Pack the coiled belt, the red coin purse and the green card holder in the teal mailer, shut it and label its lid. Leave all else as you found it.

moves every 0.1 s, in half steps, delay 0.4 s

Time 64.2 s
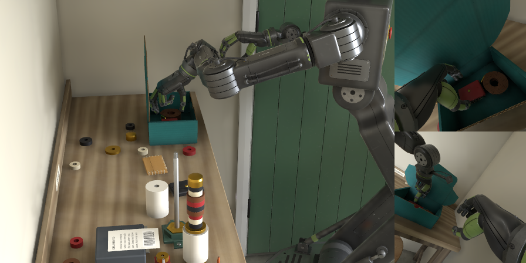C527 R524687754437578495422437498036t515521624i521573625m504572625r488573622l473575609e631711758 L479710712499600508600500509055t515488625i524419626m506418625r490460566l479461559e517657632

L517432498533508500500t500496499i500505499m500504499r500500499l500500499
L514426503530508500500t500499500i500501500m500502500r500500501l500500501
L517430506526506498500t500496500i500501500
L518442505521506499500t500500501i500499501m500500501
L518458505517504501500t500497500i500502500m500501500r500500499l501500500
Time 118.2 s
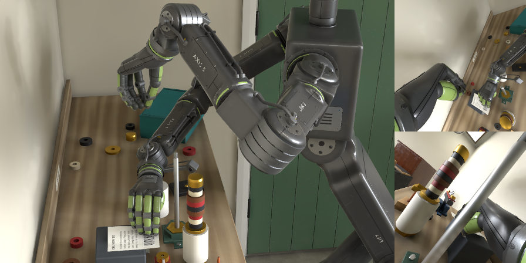C527 R476714544500573432501432427000t516539624i521552626m504552625r488549622l473550609e510672655 L473638553500600500582500443000t515459624i521449626m504450625r487449621l473447609e531625485

hold
hold
R504496502
R503492500
R503488500501502499500
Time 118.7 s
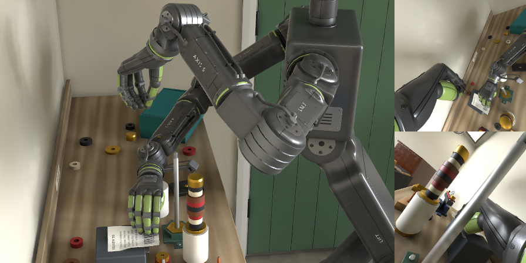C527 R476714544500573432501432427000t515539624i522552625m504552625r487549622l473549609e510672655 L473638553500600500582500443000t515459624i521449626m504450625r487449621l473447609e531625485

R504484499
R504484499500500497500
R503482497
R502480496500500497500
R502480496500500494500
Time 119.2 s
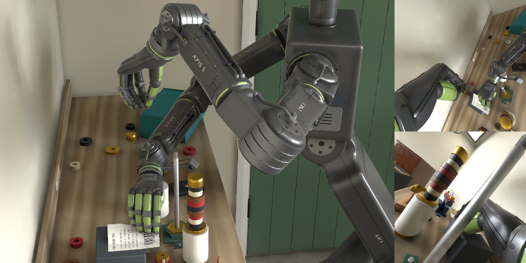C527 R476712543500573432499432427000t516539623i522551625m504551624r488548621l473549609e510671656 L473638553500600500582500443000t515459624i521449626m504450625r487449621l473447609e531625485

R503478494500500494500t500513496m500499500e498494491
R500476494500500494500
R502476496500500494500
R500474497499500493500
R500470497500500492500i498488495m500497499
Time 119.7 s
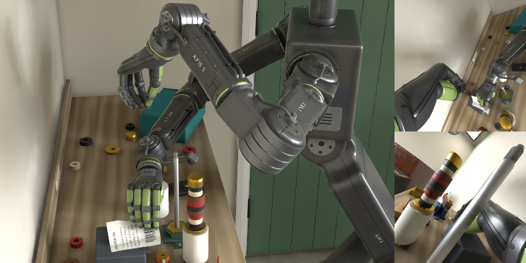C527 R476708542503574432497432426000t516540623i522551625m504551624r488547621l473549609e508668655 L473638553500600500582500443000t515459624i521449626m504450625r487449621l473447609e531625485

R497466500502500490500
R497460500500500489500
R497456500501500486500e492482494
R497456500501498486500e493480493
R499462501500500489500
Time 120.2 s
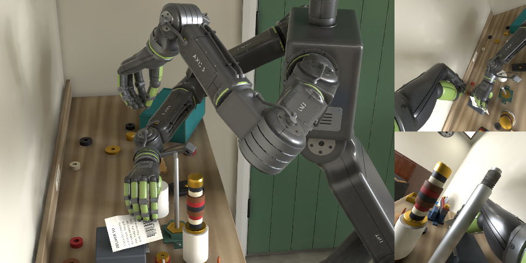C527 R475701541508574433492433426000t516540624i522551626m504551625r488547621l473549609e506663655 L473638553500600500582500443000t515459624i521449626m504450625r487449621l473447609e532625485

R499468501500500492500
R500478503500500494500
R501488501
hold
hold
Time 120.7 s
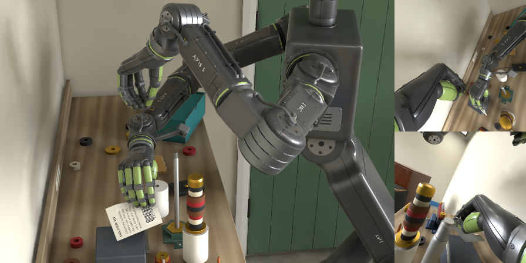C527 R474692541517573434485435425000t516540624i522551626m504551625r488547621l473549609e504657655 L473638553500600500582500443000t515459624i521449626m504450625r487449621l473447609e531625485

hold
B500499499
B499495489
B496486472
B493478454
B492473444
B492472444
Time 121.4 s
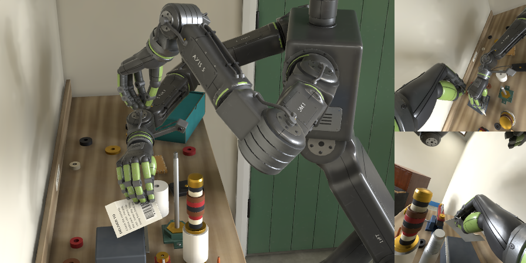C527 R474690541517573434484436425000t516540624i522551626m504551625r488547621l473549609e504656656 L472638553500600500582500443000t515459624i521449626m504450625r487449621l473447609e530625486

B493476453
L500500492 B496485469
hold
hold
hold
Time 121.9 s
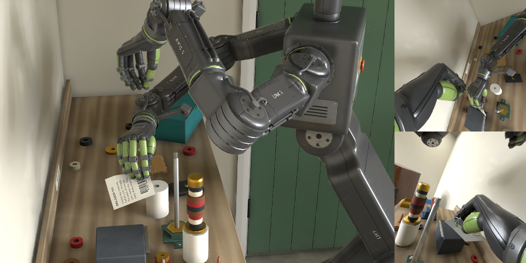C527 R470690573505573431471435429000t516540624i522551626m504551625r488547621l473549609e520656682 L470637586500600500571500429000t515459624i521449626m504450625r487449621l473447609e515625509

Rt499512495i498487494r500499500
hold
hold
Rr501497499
hold
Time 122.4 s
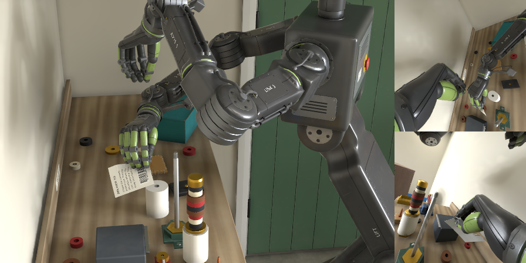C527 R469691577503573432468436430000t516540624i522551626m504551625r488547621l473549609e522656683 L469638589500600501569500427000t515459624i521449626m504450625r487449621l473447609e513626511

hold
hold
R505494514
R507490531499502501500
R509484551499504501500
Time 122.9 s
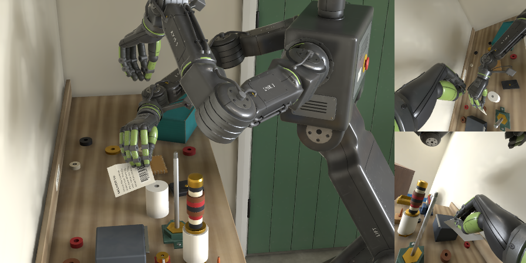C527 R469690578503573432468436430000t516539624i523550625m504551625r488547622l473549609e522656683 L470638591500600500568500427000t515459624i521449626m504450625r487449621l473447609e513626512

R511480566497504503500
R512478581497506503500
R515478590497506503500 L503498503
R516480591497506503500 L504500513
R516482591499504501500 L503502524
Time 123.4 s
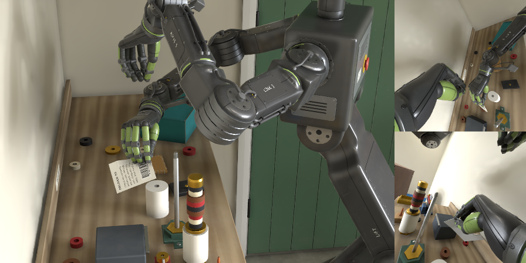C527 R470688585501572431468435431000t516539624i523550625m504551625r488547622l473549609e523655695 L470638591500600500568500427000t515459624i521449626m504450625r487449621l473447609e513625512

R514484593499504501500 L501508543501502501500
R514484593497506503500 L502512561501504501500
R516486591497506503500 L501518575501504501500
R516488591497506503500 L501520584501504501500
R516490591499504501500 L501524584501504501500
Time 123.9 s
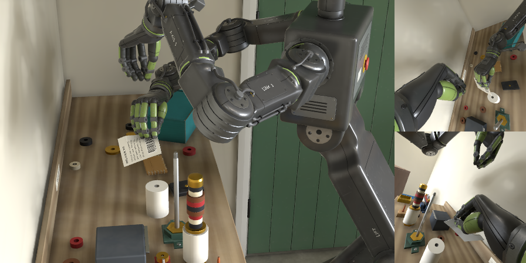C527 R473684609496571430465433435000t516539624i523550625m504551625r488547622l473549609e531653717 L470638594500600500568501427000t515459624i521449626m504450625r487449621l473447609e510625514

R516492591499504501500 L501526584501504501500
R513492591498506504500 L502528585501504501500e454488556
R513496591497506503500 L501528586503504503500
R516498591497506503500 L501530586503504503500
R516498591497506503500r500497498 L501534584503504500500
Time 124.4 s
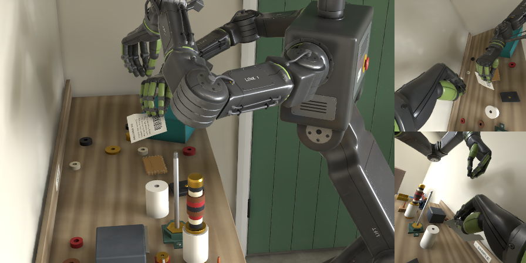C527 R476681634490569428463431438000t516539624i523550625m504551625r488547622l473549609e544652735 L469644615499600501566502425000t515459624i521449626m504450625r487449621l473447609e497622526

R514500593499506501500 L501536584501504501500
R514502593499506501500 L499536585503504503500
R515504590497504503500 L501538584e469510572
R515504590497504503500 L501540584503504503500e473510574
R515506590499506501500 L501542584503504503500e477512575
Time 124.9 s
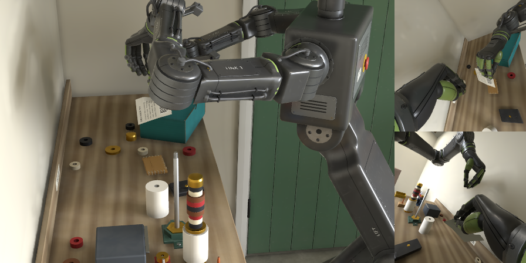C527 R480680658484567428461428442000t516539624i523550625m504551625r488547621l473549609e560653746 L469653638498600503563503422000t515459624i521449626m504450625r487449621l473447609e486621544

R515508590500506503500 L501544584503504500500
R515510590500506503500 L499546582503504500500
R513510588497506503500 L499548582503504503500
R513514588497506503500 L499552582503504503500
R513514588499506501500 L498552581
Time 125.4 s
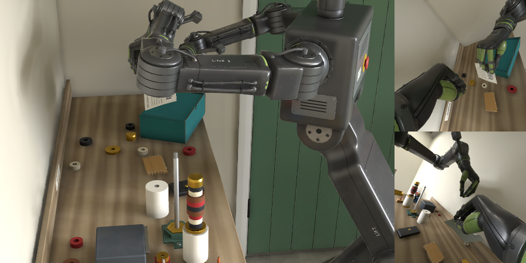C527 R483682683479565427460426446000t516539624i523550625m504550625r487547621l473549609e572653752 L468665661497600504560505420000t515459624i521449626m504450625r487449621l473447609e479625564

R514514580499506501500 L498552581503504503500e501528578
R510512567499504501500e504502499 L499554579503504503500e508530577
R506508548499502501500e497506497 L500552571e514532571
R506506530500502500500 L499546561503502500500e514530566
R504502513 L500534544
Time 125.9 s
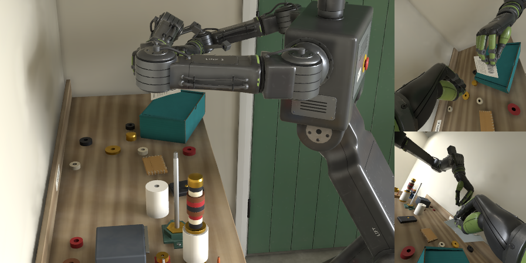C527 R486685707473563427458424450000t516539624i523550625m504550625r487547621l473549609e578654753 L468678684496600505557506418000t515459624i521449626m504450625r487449621l473447609e478633585

R501498501 L499520528503502503500
L500510511
L501500501
hold
hold
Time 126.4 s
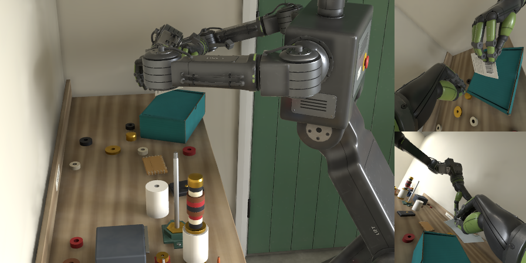C527 R487688718471562427458423452000t516539624i523550625m504550625r487547621l473549609e578654753 L467691701496600507555508417000t515459624i521449626m504450625r487449621l473447609e481639600

hold
hold
R500498494 L500498494
hold
R500496494
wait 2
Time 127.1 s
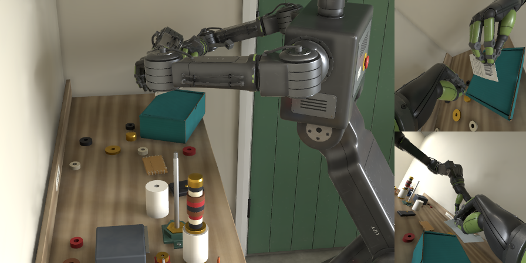C527 R487688717471562427458423451000t516539624i523550625m504550625r487547621l473549609e578654753 L467692702495600507555509417000t515459624i521449626m504450625r487449621l473447609e481639600

R502508496
R502520496 L503500500
R503530494 L506504503
R503536494500500503500 L507506505500500497500
R503534497 L505506509
R504530499 L506506516500500500500
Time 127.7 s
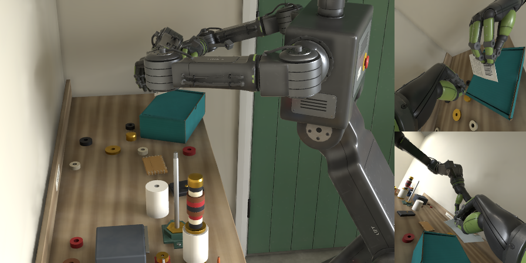C527 R487689717471562427458423451000t516539624i523550625m504550625r487547621l473549609e578655753 L467692702495600507555509417000t515459624i521449626m504450625r487449621l473447609e481640600

R508522503 L508510523
R512518508 L509514530
R512516508 L509516533
R512516508 L510516534
R511518506 L509516533
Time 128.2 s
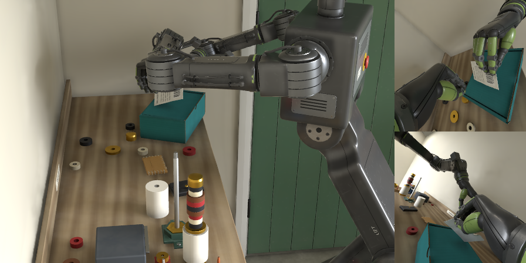C527 R488698717470562427459423452000t516539624i523550625m504550625r487547621l473549609e576659751 L468694705496600507555508417000t515459624i521449626m504450625r487449621l473447609e483641605

R510520505 L507516529
R508518503 L508516520
R508516503t500513496m501497498r501497498 L508516514
R507514502 L508518512e515526519
R506514500 L508520509e515530516
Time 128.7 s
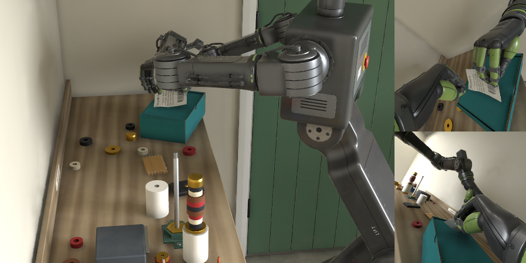C527 R490703720470562427459423452000t516539624i523550625m504550625r487547621l473549609e577662750 L470699715496600507555508417000t515459624i521449626m504450625r487449621l473447609e488645614

R504510502 L508522506
R503506500 L507518507
L508520506
Rt500513495m500498499r501499499 L507516505
L507512502
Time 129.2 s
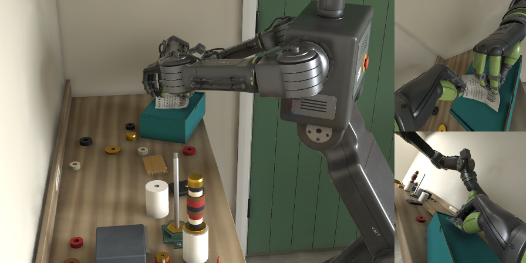C527 R492708721470562427459423452000t516539624i523550625m505550624r488546620l473549609e576664749 L472705719496600507555508417000t515459624i521449626m504450625r487449621l473447609e491650618

L504508499
Rr500499500
Rr499500500
hold
Rr500499499
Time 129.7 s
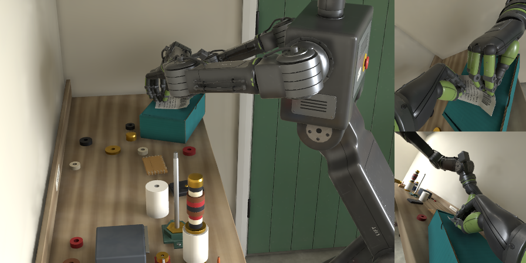C527 R492709721470562427459423452000t516539624i523550625m505550624r489547620l473549609e576664749 L474709721496600507555508417000t515459624i521449626m504450625r487449621l473447609e493653620

hold
L500500497
L500502497
hold
hold
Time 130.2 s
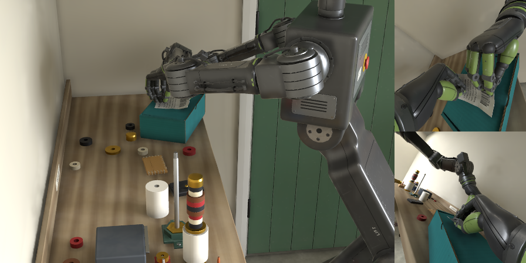C527 R492709721470562427459423452000t516539624i523549625m505550624r488547620l473549609e576664749 L474710721496600507555508417000t515459624i521449626m504450625r487449621l473447609e493653620

L501502499
hold
L502502496
hold
L502502496
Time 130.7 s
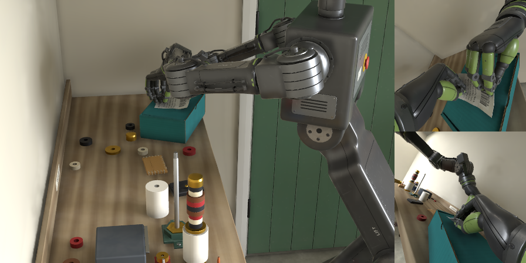C527 R492709721470562427459423452000t516539624i523549625m505550624r488547620l473549609e576664749 L473710721496600507555509417000t515459624i521449625m504450625r487449621l473447609e493653621

hold
Lt501497498
hold
Lt501497499
hold
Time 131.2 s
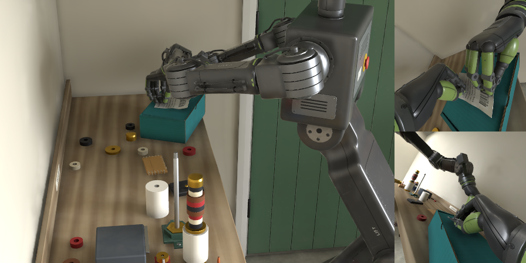C527 R492709721470561427459423452000t516539624i523549625m505550624r488547620l473549609e576664749 L474710721496600507555509417000t515459624i521449625m504450625r487449621l473447609e493653620

Rt500511496i497491496m500499499r500499500
R503496497t500504499i499497499m500499500r500499500 L500502497
Rt500499500i501501500m500501500r500501500l500501500
R503494497t500497500i501503500m500504500r500504500l500504500 L502502496
R504494496t500495500i501506500m500506500r500505500l500505500
R506492497t500489500i501515501m500513501r500513501l500515501
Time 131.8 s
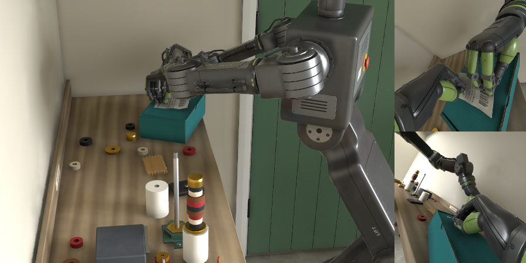C527 R492709721470561427459423452000t516538624i522550625m505550624r488547621l473549609e576664749 L473711721496600507555509417000t515460624i521450625m504450625r487449621l473447609e493653621

R506492497t499488499i499514500m500512501r500510500l500513500 L501500499
R504492496t499489499i498509500r500510500l500509500
Rt499492499r500507500l500506499 L503500497
Rm499501500 L502502496
Rt500498500r500503501
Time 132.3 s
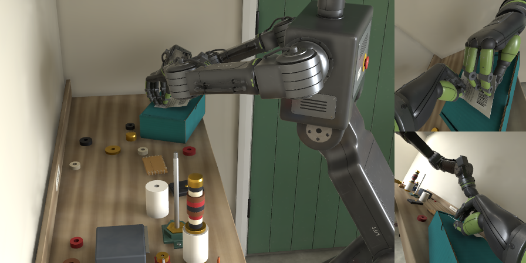C527 R493708721470562427459423452014t516530624i524559625m505559625r488556621l472559610e577664749 L473711721496600507555508417000t515459624i521449625m504450625r487449621l473447609e493654621

L500502497t501492497i499505498m500502499
Rt501502501 L500504497t501487495i499508497m500503499
Rt501506501
Rt501507501
Li499507497
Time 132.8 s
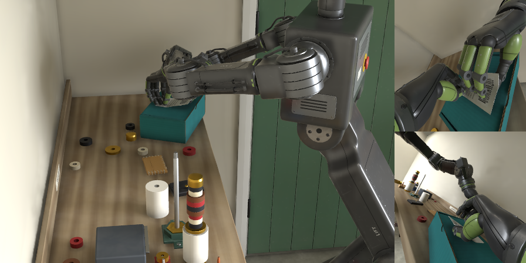C527 R493708721470562427459423452029t514521623i521565625m504565625r488565621l472568609e577664750 L474712721496600507555509417000t515459624i521449626m504450625r487449621l473447609e494654621

Rt500499500i500504500m500504500r500504500l500504500
R506496497
R510496496
R517496495 Lt502488496i499508497
R521494494
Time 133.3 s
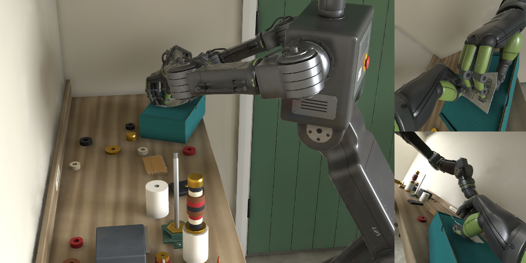C527 R493708721470562427459423452023t516527625i521565625m504565625r488566622l472568609e577664750 L474712721496600507555508417000t514458623i521449625m504451625r487449621l473447609e494654621

R526494495
R528494496
R534494499
R537492502501500499500
R544492503
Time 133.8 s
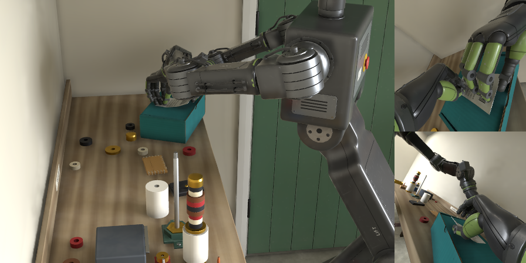C527 R497707720470562427459423452030t515524624i521569625m504569625r488569622l472572609e582662751 L474712721496600507555508417000t514457624i521449626m504451625r487449621l473447609e494654621

R548492502
R550492501
R550492501
R552492498
R551492497
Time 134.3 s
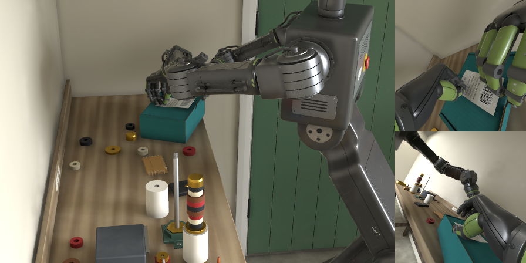C527 R508706721470562428458423451030t515524624i521569625m504569625r488570622l472572609e592659754 L474712721496600507555508417000t514457624i521449626m504451625r487449621l473447609e494654621

R544494498
R533494497
R517496495
hold
hold
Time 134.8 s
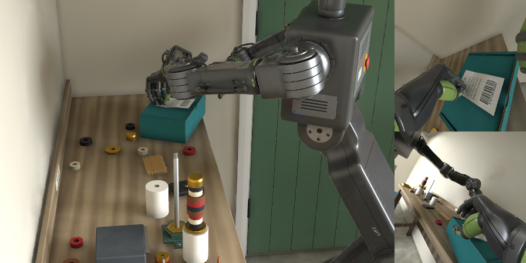C527 R520704721470562428458423452030t515524624i521569625m504569625r488570622l472572609e604654756 L474712721496600507555508417000t514457624i521449626m504451625r487449621l473447609e494654621

hold
R501498499 L500490497
L497482500
L498480518501502501500m500503498
L500488538
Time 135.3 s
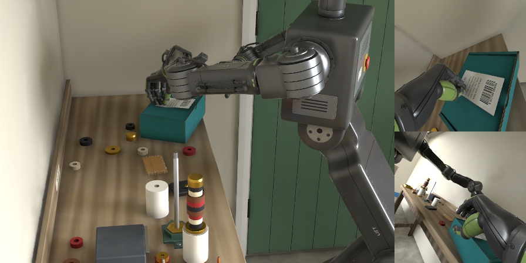C527 R523704721470562427458423452030t515524624i521569625m504569625r488570622l472572609e605653756 L474712721496600507555508417000t514457624i521449626m504451625r487449621l473447609e494654621

L504494548
L504500545
L502500526
L500498506
Lt501496499i500505499m500501500
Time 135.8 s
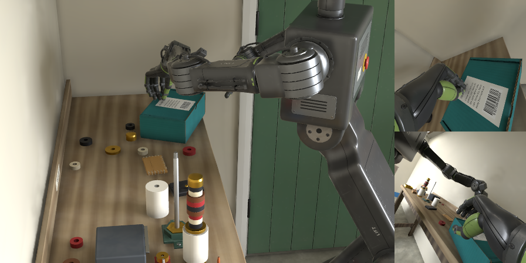C527 R523704721470562427458423452030t515524624i521569625m504569625r488570622l472572609e605653756 L473709730496600507554509416000t514457624i521449626m504451625r487449621l473447609e499652628

Lt501499499i500503499m500499500
hold
Lm500500499
L506498497i500502499m500501500
hold
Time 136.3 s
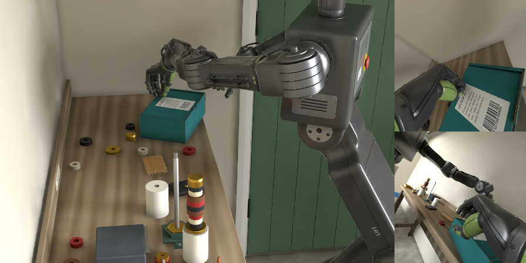C527 R523704721470562427458423452030t515524624i521569625m504569625r488570622l472572609e605653756 L473709732495600508554509416000t514458624i521449626m504451625r487449621l473447609e503652633

L503496494
hold
hold
hold
L506508495500498500500
